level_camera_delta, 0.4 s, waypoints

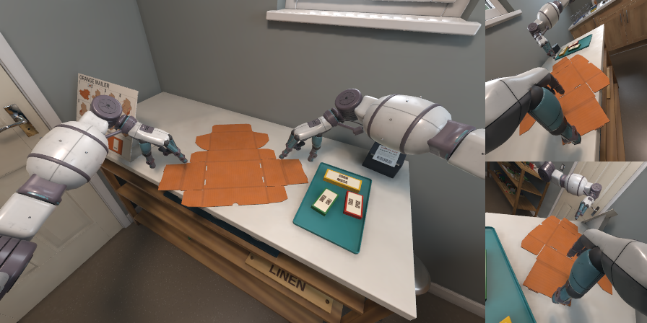R 211 506 599, -17 98 -1, -98 -17 -5, 67, tips 22 -2 153, 22 116 157, 8 54 93. L -282 507 568, 17 99 2, -98 17 -5, 73, tips 22 6 154, 22 -120 155, 8 -54 93. Base. Head -2 42. Camera 1466, 0 67 75, 100 0 0

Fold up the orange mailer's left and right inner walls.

R514520500500500500481t500516496i499491498m500500501 L490520498500499500478t499484499i499517498m500500500 B500500500
